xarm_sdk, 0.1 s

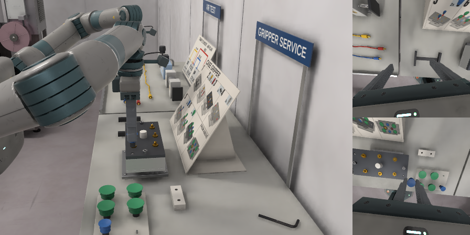R 500 -124 173, 0 0 -100, 5 -100 0, 28. L 467 400 162, -1 0 -100, 30 -95 0, 127. Base. Camera 571 -1010 584, 5 92 -38, 100 -5 1
right.set_servo_cartesian([499.7, -124.0, 173.2, 179.9, 0.1, 3.0])
right.set_gripper_position(185)
left.set_servo_cartesian([467.5, 399.7, 162.1, -179.7, 0.3, 17.3])
left.set_gripper_position(844)
base.move(0.0, 0.0, 0.0)

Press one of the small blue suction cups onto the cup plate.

right.set_servo_cartesian([493.0, -54.0, 173.4, 179.9, -0.3, 4.0])
right.set_gripper_position(0)
left.set_servo_cartesian([467.4, 400.0, 162.0, -179.8, 0.3, 17.3])
base.move(0.1, -0.1, 0.0)
